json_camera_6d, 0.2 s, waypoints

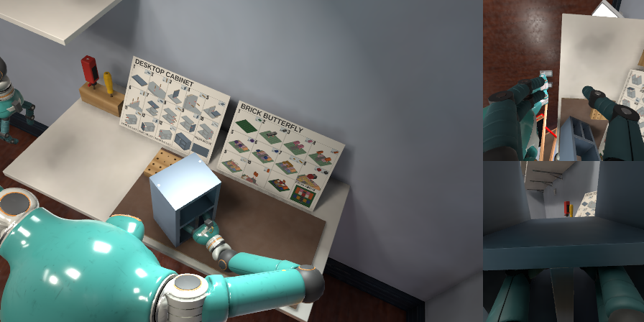R -188 162 1306, -64 -67 38, 76 -47 46, 9, tips 0 -13 144, 12 13 146, -12 13 146. L -647 -93 1121, -14 57 81, 39 -71 58, 58, tips 0 38 145, 12 -37 147, -12 -37 147. Base. Camera 1284, 13 -58 -80
{"right": {"position": [-0.188, 0.162, 1.306], "rotation": [0.126, -0.580, -0.805, 0.758, -0.467, 0.455], "gripper": 0.009, "thumb": [0.000, -0.013, 0.144], "index": [0.012, 0.013, 0.146], "middle": [-0.012, 0.013, 0.146]}, "left": {"position": [-0.647, -0.093, 1.121], "rotation": [-0.908, -0.401, 0.124, 0.395, -0.714, 0.579], "gripper": 0.058, "thumb": [0.000, 0.038, 0.145], "index": [0.012, -0.037, 0.147], "middle": [-0.012, -0.037, 0.147]}, "base": [0.000, 0.000, 0.000]}

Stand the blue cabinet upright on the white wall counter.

{"right": {"position": [-0.194, 0.154, 1.296], "rotation": [0.126, -0.580, -0.805, 0.755, -0.470, 0.457], "gripper": 0.000, "thumb": [0.000, 0.018, 0.124], "index": [0.012, -0.013, 0.133], "middle": [-0.012, -0.013, 0.133]}, "left": {"position": [-0.647, -0.092, 1.120], "rotation": [-0.908, -0.401, 0.124, 0.395, -0.714, 0.579], "gripper": 0.057, "thumb": [0.000, 0.038, 0.146], "index": [0.012, -0.037, 0.147], "middle": [-0.012, -0.037, 0.147]}, "base": [0.000, 0.000, 0.000]}
